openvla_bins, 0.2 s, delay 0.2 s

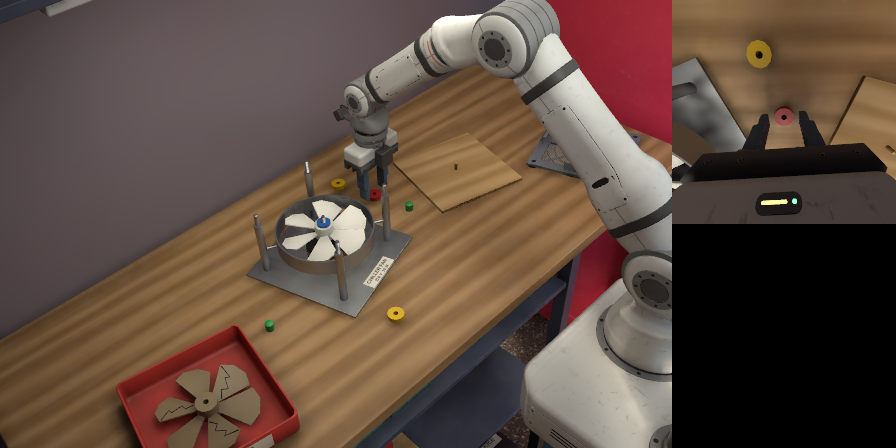R 79 -76 1444, 9 74 66, 70 -52 49, 43. Camera 941, -9 -74 -66

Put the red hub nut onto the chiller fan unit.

128 130 130 128 128 128 99
